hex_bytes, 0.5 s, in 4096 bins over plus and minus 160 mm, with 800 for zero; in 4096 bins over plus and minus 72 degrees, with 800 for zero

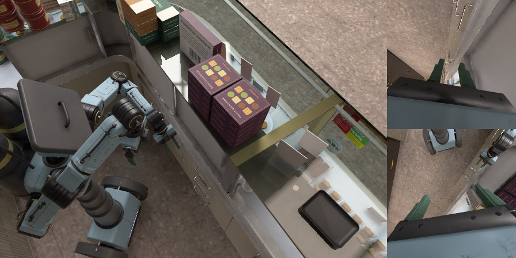R -171 904 443, 0 100 0, 22 0 98, 110. L -78 1396 675, 48 77 -43, 83 -23 51, 35. Camera 2019, 1 87 49, 100 -2 0

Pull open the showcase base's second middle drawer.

800800800800800800000A117B5DBF530901980ADB
